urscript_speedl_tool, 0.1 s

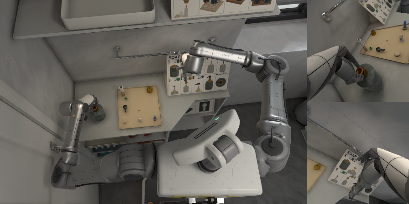R 162 1027 663, 0 100 0, 0 0 100, 104, tips 9 -10 133, 25 112 135, 7 113 135, -11 113 131. L -364 1246 533, 2 100 4, -50 4 -87, 13, tips 15 -29 135, 17 -68 136, 7 -48 73, -11 -45 65. Camera 1388, 0 91 41, 100 0 0

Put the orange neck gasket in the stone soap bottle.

speedl(in_tool([0.000, 0.000, 0.000, 0.00, 0.00, 0.00]), a=5) # right
rq_move(0) # right
set_thumb([0.000, 0.000, 0.000]) # right
set_index([0.000, 0.000, 0.000]) # right
set_middle([0.000, 0.000, 0.000]) # right
set_ring([0.000, 0.000, 0.000]) # right
speedl(in_tool([-0.005, 0.002, 0.008, 0.00, 0.00, 0.00]), a=5) # left
rq_move(255) # left
set_thumb([0.000, 0.000, 0.000]) # left
set_index([0.000, 0.000, 0.000]) # left
set_middle([0.000, 0.000, 0.000]) # left
set_ring([0.000, 0.000, 0.000]) # left
